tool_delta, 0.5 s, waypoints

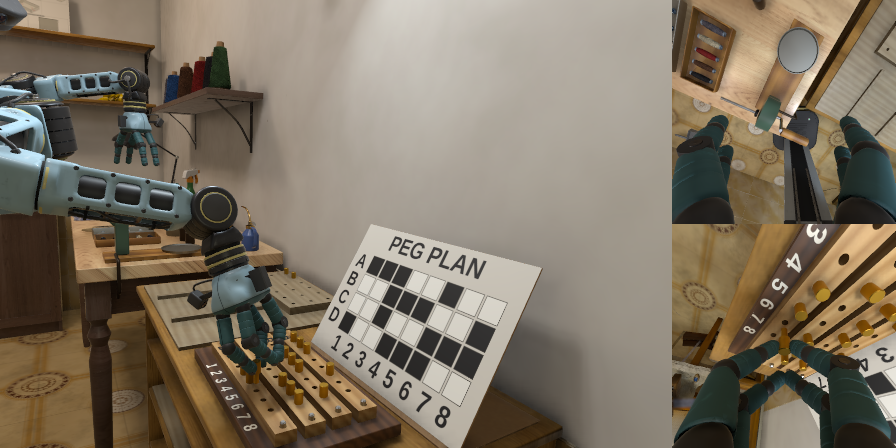R -90 291 616, 40 90 -18, 41 0 91, 7, tips 18 -11 131, 19 12 131, -19 6 128, -19 -5 128. L -572 43 1338, 0 100 0, 84 0 -55, 112, tips 19 66 131, 19 -66 131, -19 -66 131, -19 66 131. Base. Camera 383, 1 15 99, 100 -4 0

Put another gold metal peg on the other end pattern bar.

R503502507500500500493t500512495i500481491m500489495r500511494 L500500500 B500500500
